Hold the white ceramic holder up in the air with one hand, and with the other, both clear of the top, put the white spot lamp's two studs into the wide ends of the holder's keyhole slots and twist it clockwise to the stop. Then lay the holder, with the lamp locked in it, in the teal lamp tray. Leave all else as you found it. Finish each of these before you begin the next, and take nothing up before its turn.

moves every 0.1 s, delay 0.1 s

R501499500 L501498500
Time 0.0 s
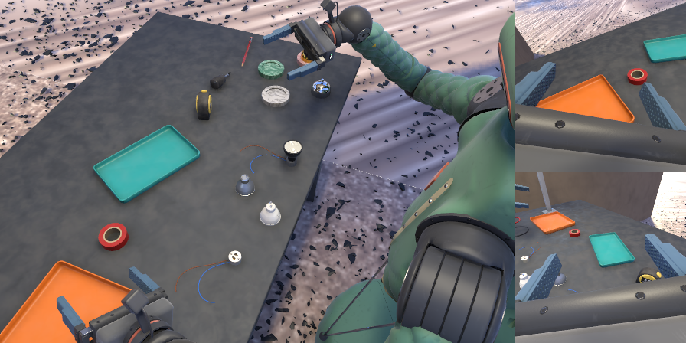C550 R510643453412514455453477585110e640718526 L436659318428523566569540561110e530739219

L501499500
hold
Re502500498 Le502499501
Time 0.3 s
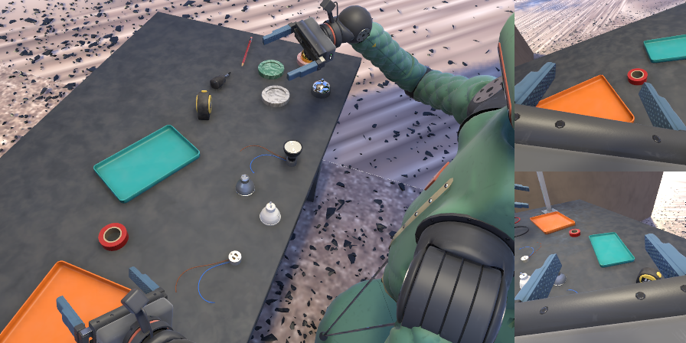C550 R510643453412514455453477585110e640718526 L436659318428523566569540561110e530739219

hold
Re505498497 Le505497502
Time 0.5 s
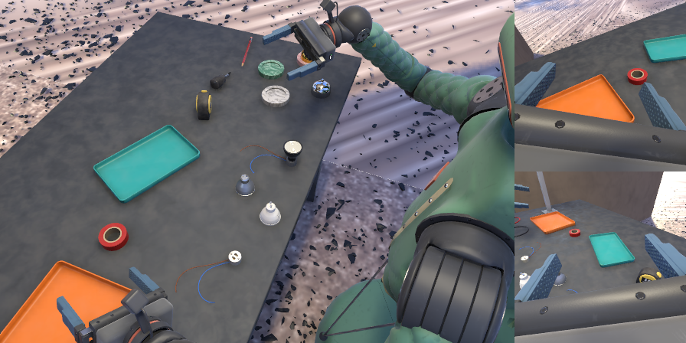C550 R510643453412514455453477585110e640718526 L436659318428523566569540561110e531739219

R501500500e506497496 Le507496502
Re507496495 Le508495503
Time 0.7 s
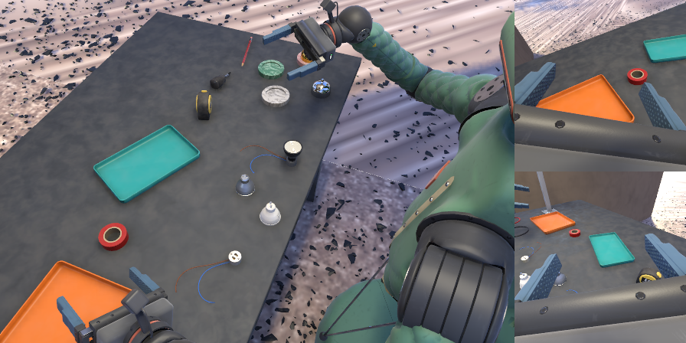C550 R510643453412514455453477585110e641717525 L436659318428523566569540561110e532739220

Re508496495 Le509496503
Re508495495 Le509495503
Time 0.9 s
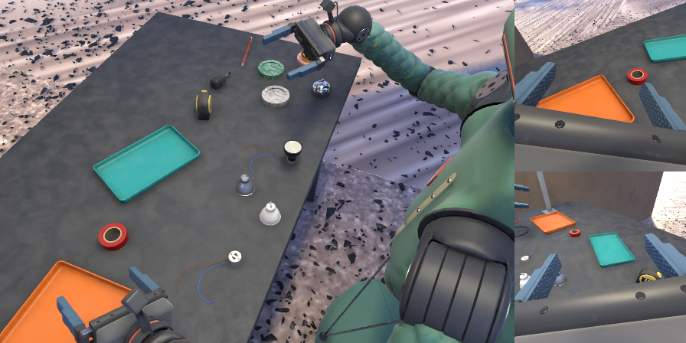C550 R510643453412514455453477585110e643716524 L436659318428523566569540561110e534738220

Re509494495 Le511494503
Re510493494 Le512493503
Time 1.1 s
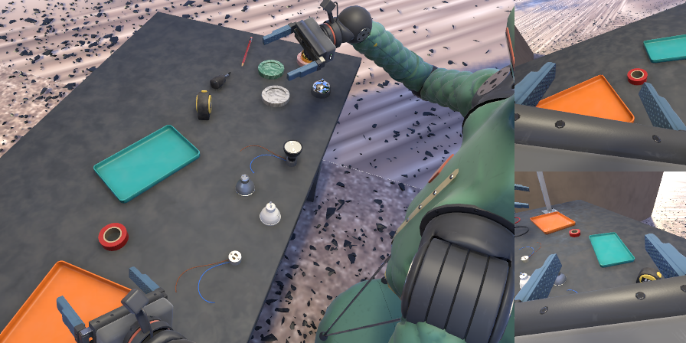C550 R510643453412514455453477585110e645715523 L436659318428523566569540561110e536736221

Re511492494 Le513492504
Re511491493 Le514491504
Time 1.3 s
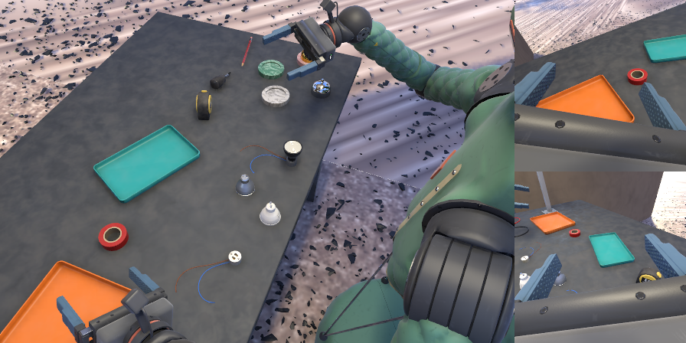C550 R510643453412514455453477585110e647713522 L436659318428523566569540561110e539735221

Re512490492 Le515490504
Re513489492 Le516489505
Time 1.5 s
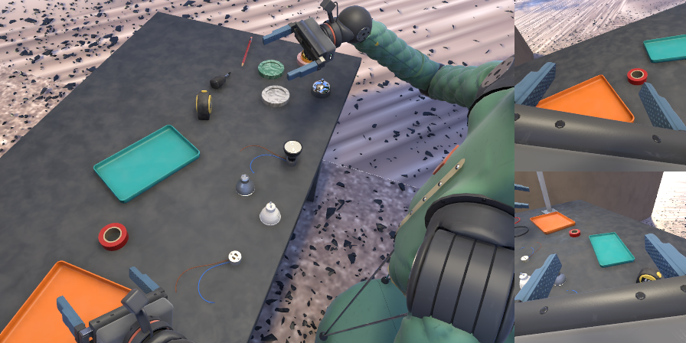C550 R510643453412514455453477585110e649711521 L436659318428523566569540561110e542733222

Re513488492 Le516489505
R501500500e513487492 L501499500e517487504
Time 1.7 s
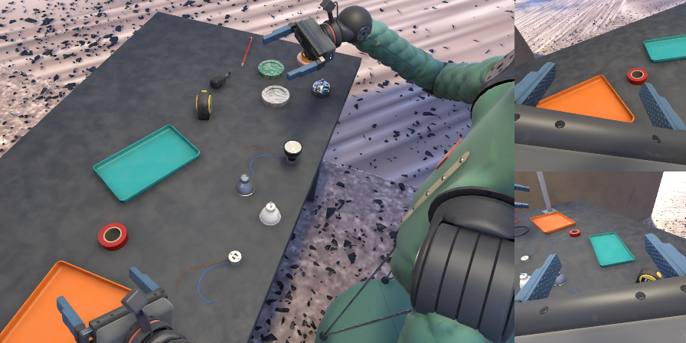C550 R510643453412514455453477585110e652708519 L436659318428523566569540561110e546731223

Re513487492 Le517487504
Re512486492 Le516486505
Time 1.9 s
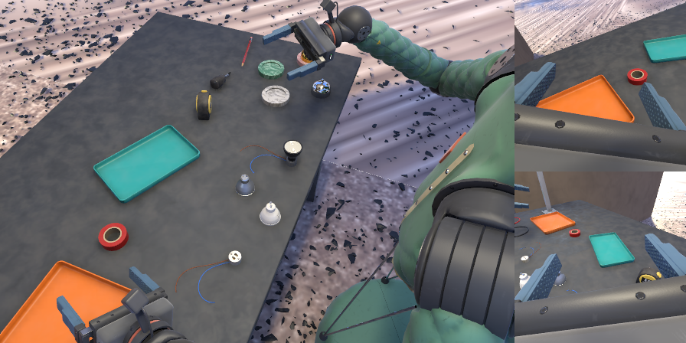C550 R510643453412514455453477585110e655705517 L436659318428523566569540561110e550728224

Re512486492 Le516486505
Re512485492 Le516485504
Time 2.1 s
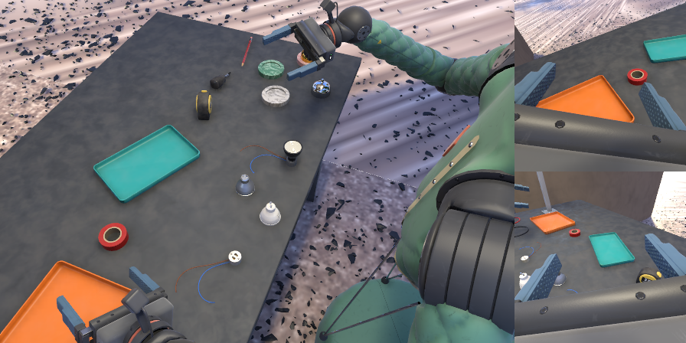C550 R510643453412514455453477585110e658702515 L436659318428523566569540561110e554725225

Re512484492 Le516483504
Re511483493 Le516483504
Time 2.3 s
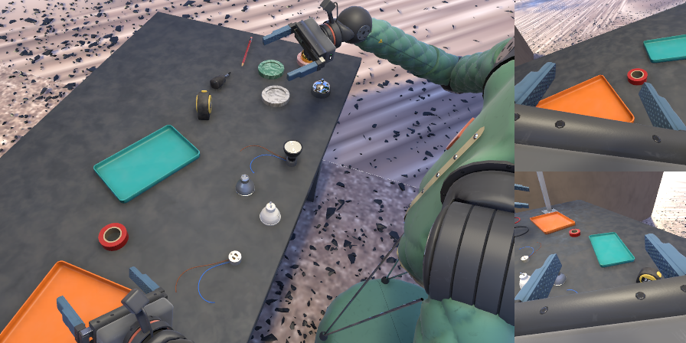C550 R510643453412514455453477585110e661699514 L436659318428523566569540561110e558721226

Re511483493 Le515483504
R501499500e510483493 Le514483504
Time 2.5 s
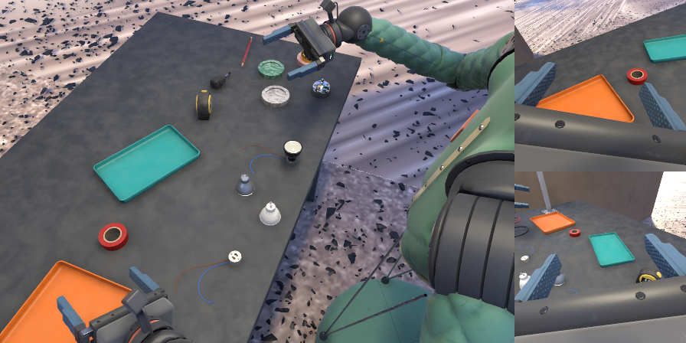C550 R510643453412514455453477585110e664695512 L436659318428523566569540561110e562718227

Re510483493 Le514483504
Re509482494 Le513482503
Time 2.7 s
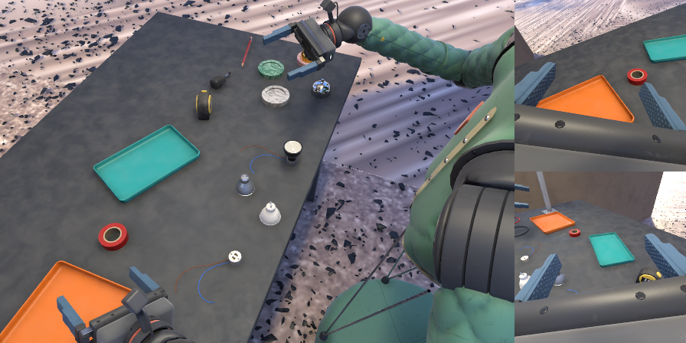C550 R510643453412514455453477586110e667691511 L436659319428523566569540561110e566714228

Re509483494 Le512482503
Re508482494 Le512482503
